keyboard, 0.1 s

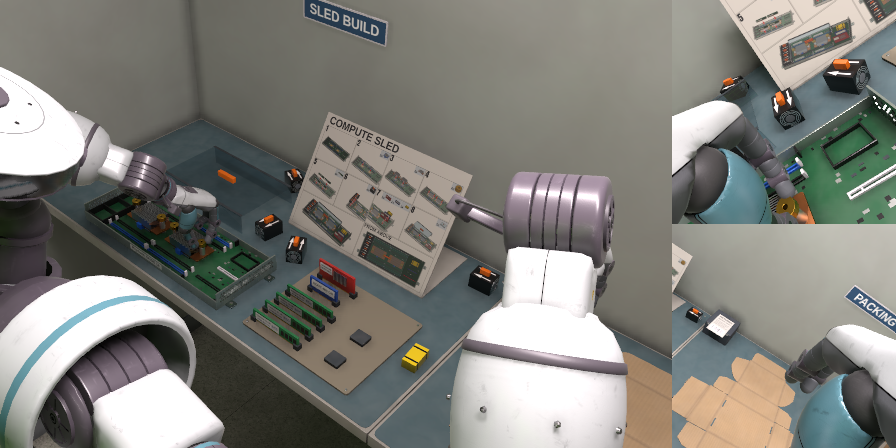R 266 602 614, 0 100 0, 67 0 75, 119, tips 21 -14 152, 30 130 154, 6 130 155. L -292 1074 1346, -1 100 0, -66 0 -75, 4, tips 18 -41 153, 27 -75 155, 9 -56 91. Base. Camera 1133, 1 60 80, 100 -2 0

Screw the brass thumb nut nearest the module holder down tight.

L> x4 thumb -1 -1 0 index 2 1 0
